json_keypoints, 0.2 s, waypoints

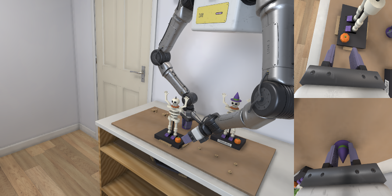R 3 -206 829, 0 0 -100, 0 -100 0, 30. L 132 22 885, 35 -62 -71, -87 -50 1, 41. Base. Camera 623 754 1366, -32 -89 -32, -94 32 5
{"right": {"points": [3.1, -205.7, 949.3, 2.8, -180.4, 829.3, 3.0, -230.9, 829.3]}, "left": {"points": [90.3, 95.5, 969.6, 105.3, 6.4, 884.9, 158.4, 36.6, 884.5]}, "base": [0.0, 0.0, 0.000]}

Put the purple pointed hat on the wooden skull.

{"right": {"points": [3.5, -206.1, 949.8, 3.3, -196.1, 829.8, 3.4, -216.1, 829.8]}, "left": {"points": [87.6, 103.9, 971.8, 102.7, 14.8, 887.2, 155.8, 45.0, 886.9]}, "base": [0.3, -0.4, 0.000]}
